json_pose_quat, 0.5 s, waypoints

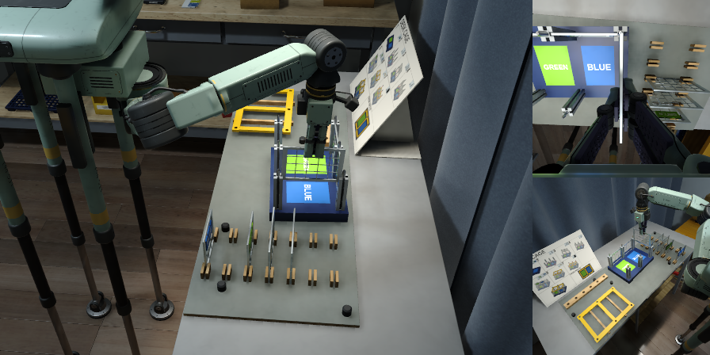R 662 -149 1037, -3 -1 -100, 6 -100 1, 2. Base. Camera 636 -1171 1767, -6 78 -62, 100 8 0
{"arm": {"position": [0.662, -0.149, 1.037], "rotation": [0.006, 0.999, 0.030, -0.016], "gripper": 0.002}, "base": [0.000, 0.000, 0.000]}

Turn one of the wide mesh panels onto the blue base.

{"arm": {"position": [0.658, -0.149, 0.973], "rotation": [0.001, 1.000, 0.030, 0.001], "gripper": 0.000}}
